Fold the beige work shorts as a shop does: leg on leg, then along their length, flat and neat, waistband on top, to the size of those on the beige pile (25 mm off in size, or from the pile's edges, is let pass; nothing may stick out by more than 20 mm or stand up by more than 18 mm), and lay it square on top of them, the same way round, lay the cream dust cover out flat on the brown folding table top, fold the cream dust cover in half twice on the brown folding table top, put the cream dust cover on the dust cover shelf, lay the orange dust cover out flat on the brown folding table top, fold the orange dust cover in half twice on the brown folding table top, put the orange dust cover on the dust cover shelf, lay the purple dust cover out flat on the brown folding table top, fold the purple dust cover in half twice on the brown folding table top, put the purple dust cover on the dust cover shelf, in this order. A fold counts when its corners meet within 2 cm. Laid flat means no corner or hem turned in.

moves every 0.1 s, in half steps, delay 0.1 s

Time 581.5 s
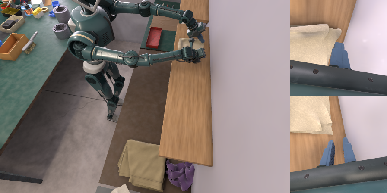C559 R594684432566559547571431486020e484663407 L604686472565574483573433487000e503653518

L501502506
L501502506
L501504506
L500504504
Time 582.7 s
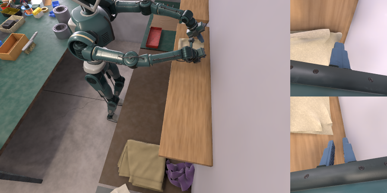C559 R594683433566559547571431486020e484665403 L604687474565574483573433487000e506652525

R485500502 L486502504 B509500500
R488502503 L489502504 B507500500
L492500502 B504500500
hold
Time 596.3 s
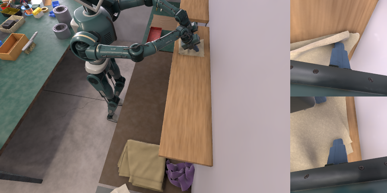C559 R593691456566574509575435486000e490661418 L593691479561577481576436486000e510650546

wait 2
R503504501 L504504500
R504504500 L506502499
R506502499 L506502499
R506502499 L507502500
R507502500 L507502500
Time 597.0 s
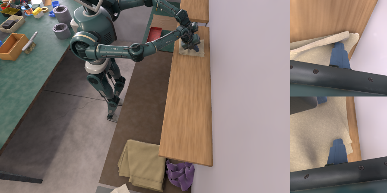C559 R593691456566574509575435486000e490661419 L594691479561577481576436486000e510651545

R505502501498500501500 L509502499
R504502500
R506500499 L506500499
R506500499 L506500499
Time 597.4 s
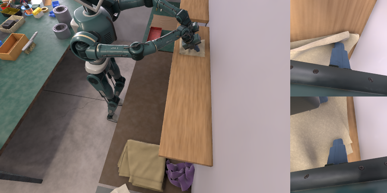C559 R594691456566575508575435486000e491660421 L596691479561577481576436486000e510651544

R507500500 L508500498
R504500500 L506500499
hold
hold
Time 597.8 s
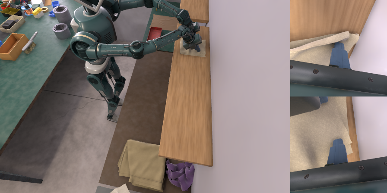C559 R595691456566575508575436486000e491660423 L597691479561577481576436486000e510651543

R501492502 L500492500
R499484503499502498500 L498482501499500498500
R494472501498502497500 L493470500497500495500
R486468499495504496500 L484466500497500495500
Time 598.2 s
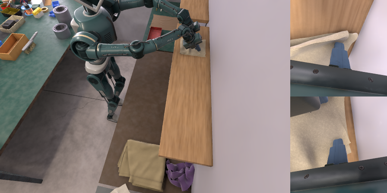C559 R595689456566574508575435486000e491659422 L597689479562576480575435486000e510650544

R476474498 L474474499498500497500
R466488501499500498500 L469486502
R461496497 L464496502
R459498496 L463498500
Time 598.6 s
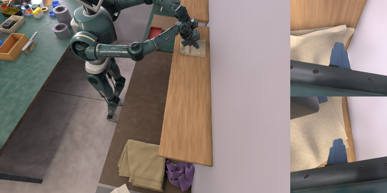C559 R588684456568573505573433486000e489658412 L590684479564574479573433487000e509647550

R460498495 L463498500
R460498495 L464498502e493484520
R463498496 L468500500
R468500497 L472500500500500500500
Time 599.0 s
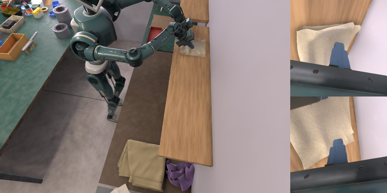C559 R580683455568573505573433486000e487659403 L583683479564574479573433487000e507644554

R478500499 L479500500
R486500499e496494489 L487500501
R492500498e499492494
hold
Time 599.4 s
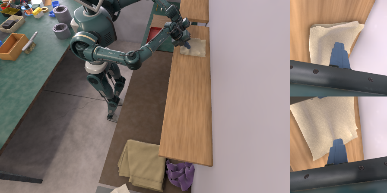C559 R576683454568573505573433486000e486658400 L579683479564574479573433487000e507644556

hold
R501502502
hold
hold
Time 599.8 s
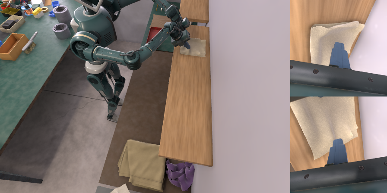C559 R576683454568573505573433486000e486658400 L579683479564574479573433487000e507644556

R500506500 L500506500
R499512503 L500512500
R500518504 L499520503
R500522504 L499524503
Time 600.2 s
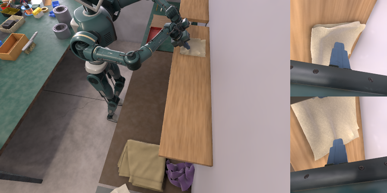C559 R576685455568573505573433486000e486659400 L579685479564574479573433487000e507645556

R500524504 L498524501
R501520502500502500500 L500520500502500499500
R501514502 L501514502
R499510503 L500510500
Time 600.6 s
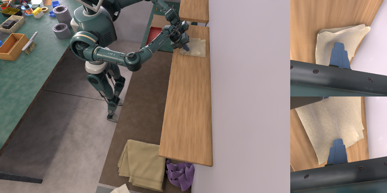C559 R576690455568573505573433486000e486662400 L579690479564574480573433487000e508647557

R499506503
L500502500
hold
hold
hold
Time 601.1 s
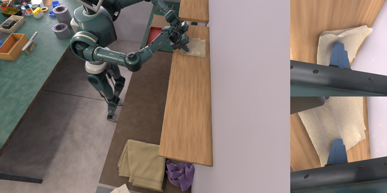C559 R576691456568573505573433486000e486662400 L579691479564574480573433487000e508647557

R502500499
R502502499
L502502499
R503502501
L502502499
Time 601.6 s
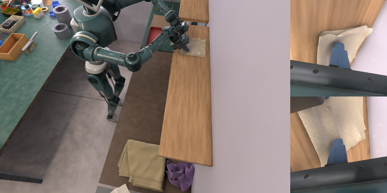C559 R576691456568573505573433486000e486662401 L579691479564574480573433487000e508647556

hold
R500502500
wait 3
L502502499
R502504499
L503504501
hold
hold
